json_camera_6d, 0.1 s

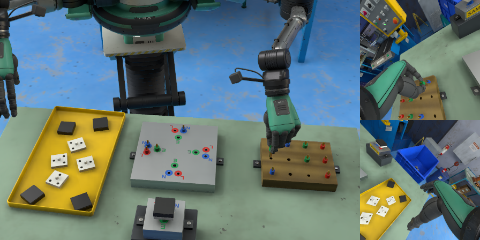R -390 -57 1130, 0 73 68, 15 67 -73, 96, tips 15 -12 123, 21 106 124, 4 106 125, -13 107 122, -28 104 102. L 236 67 1234, 1 73 68, -18 -67 72, 2, tips 15 -34 124, 16 -58 125, 6 -44 64, -10 -41 57, -22 -41 52. Base. Camera 997, 0 -74 -68
{"right": {"position": [-0.390, -0.057, 1.130], "rotation": [0.989, -0.099, 0.108, 0.146, 0.672, -0.726], "gripper": 0.096, "thumb": [0.015, -0.012, 0.123], "index": [0.021, 0.106, 0.124], "middle": [0.004, 0.106, 0.125], "ring": [-0.013, 0.107, 0.122], "little": [-0.028, 0.104, 0.102]}, "left": {"position": [0.236, 0.067, 1.234], "rotation": [-0.984, 0.126, -0.127, -0.179, -0.670, 0.721], "gripper": 0.002, "thumb": [0.015, -0.034, 0.124], "index": [0.016, -0.058, 0.125], "middle": [0.006, -0.044, 0.064], "ring": [-0.010, -0.041, 0.057], "little": [-0.022, -0.041, 0.052]}, "base": [0.000, 0.000, 0.000]}

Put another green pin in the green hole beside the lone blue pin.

{"right": {"position": [-0.390, -0.057, 1.130], "rotation": [0.989, -0.099, 0.108, 0.146, 0.671, -0.727], "gripper": 0.096, "thumb": [0.015, -0.012, 0.123], "index": [0.021, 0.106, 0.124], "middle": [0.004, 0.106, 0.125], "ring": [-0.013, 0.107, 0.122], "little": [-0.028, 0.104, 0.102]}, "left": {"position": [0.184, 0.050, 1.251], "rotation": [-0.978, 0.147, -0.149, -0.209, -0.670, 0.712], "gripper": 0.000, "thumb": [0.016, -0.044, 0.121], "index": [0.017, -0.048, 0.122], "middle": [0.006, -0.044, 0.063], "ring": [-0.010, -0.041, 0.056], "little": [-0.021, -0.041, 0.052]}, "base": [0.000, 0.000, 0.000]}
